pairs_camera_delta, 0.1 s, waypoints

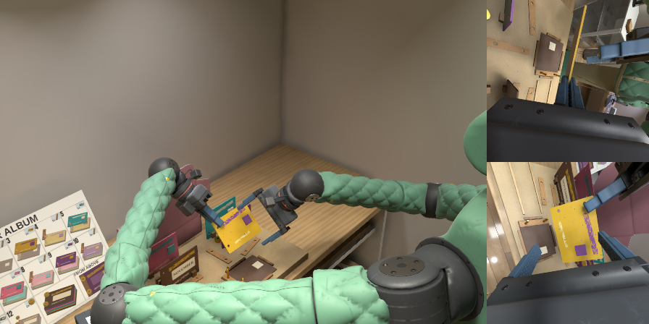R 30 175 1510, -66 55 51, -57 -81 12, 110. L -73 173 1514, 70 68 20, 54 -33 -77, 2. Camera 1942, -2 -86 -51

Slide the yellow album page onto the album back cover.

R: position x=+0 y=+1 z=+0 | L: position x=+32 y=+1 z=+12 rotation rx=-4.9 ry=+3.1 rz=-5.0 grip=-2
